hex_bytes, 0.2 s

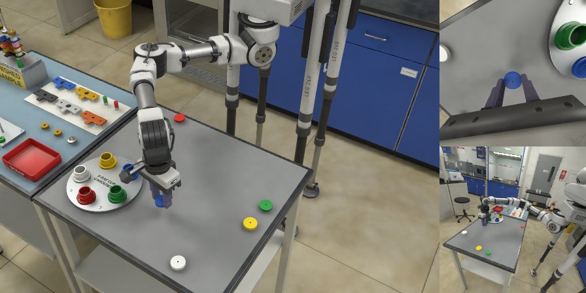R -153 915 771, -1 100 -1, -74 0 68, 35. Base. Camera 972, 0 69 73, 100 0 0

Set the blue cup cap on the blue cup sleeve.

7C8A227AB800800800B59800800800
